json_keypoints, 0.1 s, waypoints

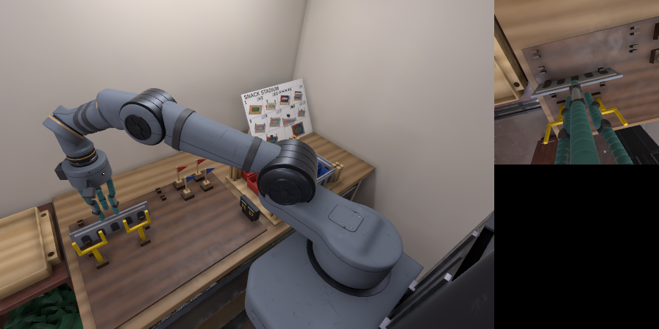R 619 331 112, -1 0 -100, 50 -87 0, 32. Base. Camera -5 326 719, 59 -51 -63, -61 -79 6
{"arm": {"points": [619.7, 331.3, 232.2, 605.7, 353.8, 112.3, 631.7, 309.0, 112.1]}, "base": [0.0, 0.0, 0.000]}

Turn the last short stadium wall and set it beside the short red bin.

{"arm": {"points": [618.8, 329.7, 199.8, 605.4, 352.6, 79.9, 631.1, 307.6, 79.6]}, "base": [0.0, 0.4, 0.000]}
